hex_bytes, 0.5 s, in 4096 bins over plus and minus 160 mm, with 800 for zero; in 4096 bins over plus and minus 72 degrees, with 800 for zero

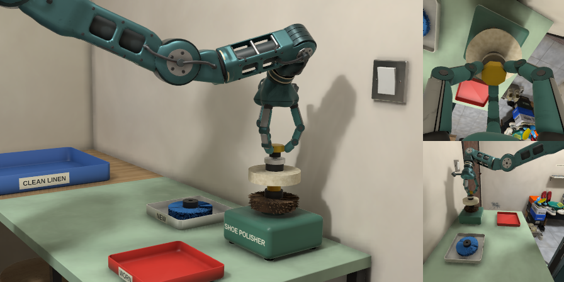R 147 242 1339, 0 100 1, 47 1 -88, 37, tips 0 -27 152, 24 14 152, -23 13 152. Base. Camera 479, 0 17 99, 100 -1 0

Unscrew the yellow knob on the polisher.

8057FF8057F97F9B32A968007BF80484E8307FD7B58348067FF800801
